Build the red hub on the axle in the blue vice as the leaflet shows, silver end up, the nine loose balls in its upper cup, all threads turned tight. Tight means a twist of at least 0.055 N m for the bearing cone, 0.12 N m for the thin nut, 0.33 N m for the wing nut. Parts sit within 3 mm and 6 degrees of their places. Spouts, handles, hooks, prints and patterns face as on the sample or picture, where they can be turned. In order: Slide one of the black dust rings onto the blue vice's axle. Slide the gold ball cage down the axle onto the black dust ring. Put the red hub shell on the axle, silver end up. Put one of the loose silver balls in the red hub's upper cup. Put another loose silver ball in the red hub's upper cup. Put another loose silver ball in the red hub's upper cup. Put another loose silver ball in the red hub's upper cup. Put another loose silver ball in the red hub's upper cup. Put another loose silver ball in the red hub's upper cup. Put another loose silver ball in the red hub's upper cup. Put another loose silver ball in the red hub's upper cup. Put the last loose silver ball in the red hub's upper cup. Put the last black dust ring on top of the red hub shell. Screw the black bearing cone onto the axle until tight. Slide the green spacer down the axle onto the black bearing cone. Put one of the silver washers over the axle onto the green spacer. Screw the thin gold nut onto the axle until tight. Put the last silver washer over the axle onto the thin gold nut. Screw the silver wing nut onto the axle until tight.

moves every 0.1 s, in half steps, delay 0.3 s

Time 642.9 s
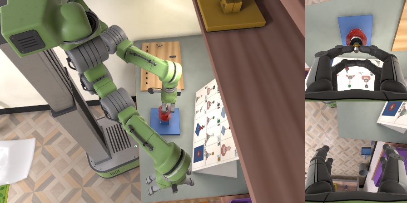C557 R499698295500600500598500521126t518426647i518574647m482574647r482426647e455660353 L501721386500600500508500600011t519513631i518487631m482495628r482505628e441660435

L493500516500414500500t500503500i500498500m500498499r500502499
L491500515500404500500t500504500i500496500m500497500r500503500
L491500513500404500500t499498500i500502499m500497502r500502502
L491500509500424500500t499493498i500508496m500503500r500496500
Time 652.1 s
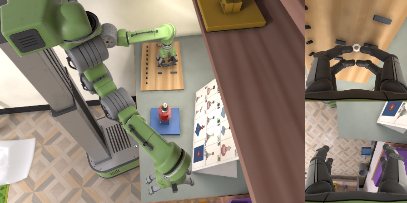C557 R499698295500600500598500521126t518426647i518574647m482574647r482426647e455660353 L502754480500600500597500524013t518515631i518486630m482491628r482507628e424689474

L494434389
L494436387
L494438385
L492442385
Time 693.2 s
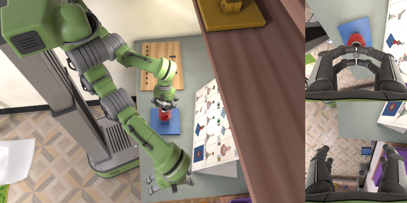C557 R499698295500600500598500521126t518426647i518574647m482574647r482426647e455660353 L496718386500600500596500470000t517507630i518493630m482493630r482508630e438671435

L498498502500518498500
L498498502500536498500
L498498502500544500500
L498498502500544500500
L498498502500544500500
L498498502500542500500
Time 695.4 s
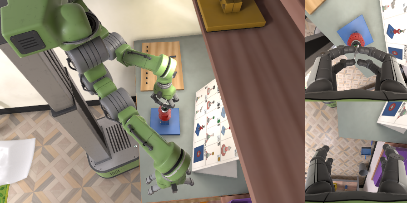C557 R499698295500600500598500521126t518426647i518574647m482574647r482426647e455660353 L496714386500600500589500455005t518511629i518490630m482491630r482511630e439670435

L496500502500386500500r500501500
L498498502500386500500
L498498502500386500500
L498498502500386500500e500486498
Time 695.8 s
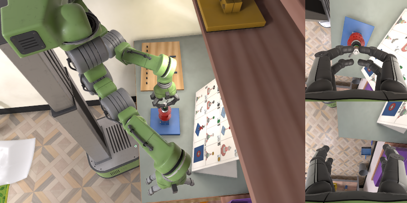C557 R499698295500600500598500521126t518426647i518574647m482574647r482426647e455660353 L496714387500600500593500536009t518512631i518488630m482488631r482512630e438667436

L496498502500386500500
L496498500500386500500
L496500502500386500500
L498498502500388500500
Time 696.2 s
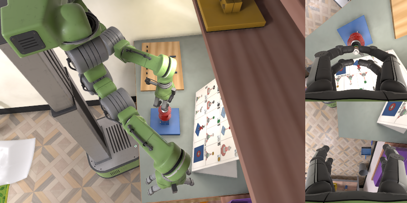C557 R499698295500600500598500521126t518426647i518574647m482574647r482426647e455660353 L496714387500600500535500594009t519513631i518488631m482487631r482513630e438663436

L498498502498402500500
L498498502498418498500
L496500502500452500500
hold
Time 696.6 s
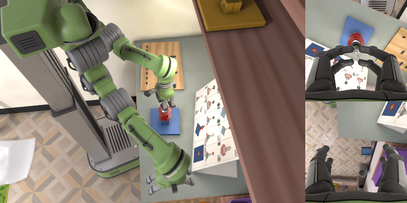C557 R499698295500600500598500521126t518426647i518574647m482574647r482426647e455660353 L496714387500600500455500590009t519513631i518488631m482487631r482513630e437659436

L498496500500498500500
L498498502
L498500502
L496512502500496500500
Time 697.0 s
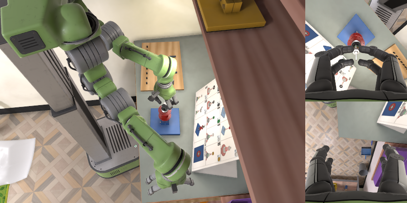C557 R499698295500600500598500521126t518426647i518574647m482574647r482426647e455660353 L496714387500600500431500573009t519513631i518488631m482487631r482513630e437656436

L496522502t500497500i500503500m500503500r500498500
L496520502500514498500t500495500i500505500m500505500r500495500
L498508502500534498500i500505500
L498500502500542500500t500496500i500502500m500505500r500495500
L498498502500544500500t500496500i500499500m500505500r500501500
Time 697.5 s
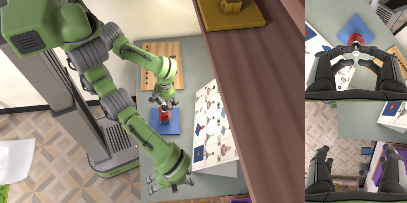C557 R499698295500600500598500521126t518426647i518574647m482574647r482426647e455660353 L496716387500600500430500571009t519513631i518488631m482487631r482513630e437657436

L498500502500544500500t500499498i500505497m500504497r500496497
L498500500500540500500t500495495i500513492m500510492r500488492
L498500502500526500500t500491492i500521487m500516488r500480487
Lt500489492i500519487m500517488r500480487
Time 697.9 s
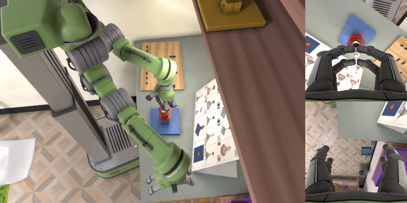C557 R499698295500600500598500521126t518426647i518574647m482574647r482426647e455660353 L496718387500600500452500588001t519507631i518490631m482493631r482509631e437659436

Li500518488r500481488
hold
Lm500518487
hold
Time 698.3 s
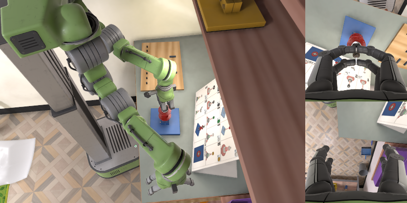C557 R499698295500600500598500521126t518426647i518574647m482574647r482426647e455660353 L496718387500600500470500595000t519507630i518493630m482493630r482508630e437660436

hold
L498498502500518500500
L498498502500536500500
L498498502500544500500
L498498502500544500500
L498496502500544500500
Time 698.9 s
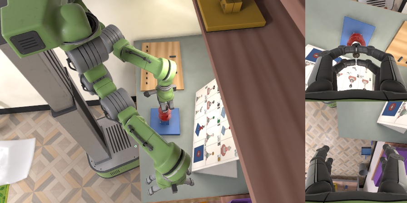C557 R499698295500600500598500521126t518426647i518574647m482574647r482426647e455660353 L496718387500600500479500598000t519507630i518493630m482493630r482508630e437661436

L498496502500540500500
L498498502500526500500
hold
hold
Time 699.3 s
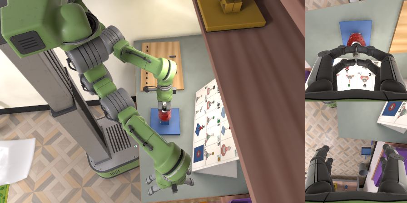C557 R499698295500600500598500521126t518426647i518574647m482574647r482426647e455660353 L496718387500600500511500599000t519507630i518493630m482493630r482508630e437662436

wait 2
L498496502500504500500
L498496502500518500500
L498498502500534500500
L498498502500542500500
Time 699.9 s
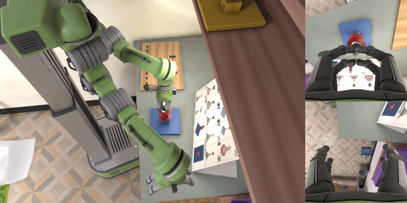C557 R499698295500600500598500521126t518426647i518574647m482574647r482426647e455660353 L496718387500600500518500598000t519507630i518493630m482493630r482508630e437662436

L498496502500544500500
L498496502500544500500
L498498502500542500500
L498498502500526500500
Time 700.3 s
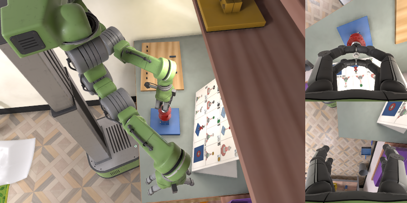C557 R499698295500600500598500521126t518426647i518574647m482574647r482426647e455660353 L496718387500600500539500592000t519507630i518493630m482493630r482508630e437663436

hold
hold
L498496502500518500500
L498496502500536500500
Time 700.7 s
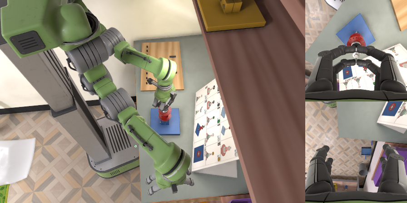C557 R499698295500600500598500521126t518426647i518574647m482574647r482426647e455660353 L496718387500600500562500578000t519507630i518493630m482493630r482508630e437664436

L498496502500544498500
L498496502500544498500
L498498502500544500500
L498498502500540500500
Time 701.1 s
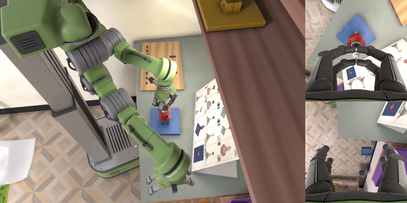C557 R499698295500600500598500521126t518426647i518574647m482574647r482426647e455660353 L496718387500600500572500569000t519507630i518493630m482493630r482508630e438665436

L498496502500526500500
hold
hold
L498496502500518498500
